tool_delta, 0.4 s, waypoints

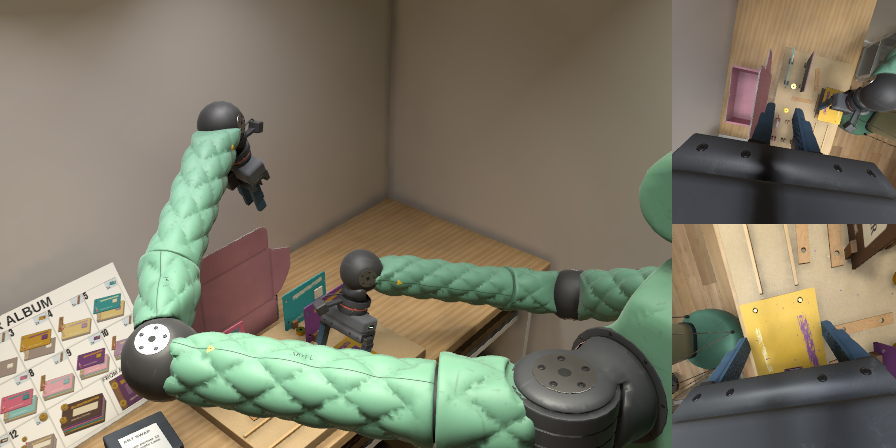R -12 1037 1196, -23 94 -25, -73 0 68, 99. L -181 725 1337, 20 94 28, 74 4 -67, 25. Camera 1942, -1 51 86, 100 2 0

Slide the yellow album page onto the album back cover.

R495500511500500500490 L500500500
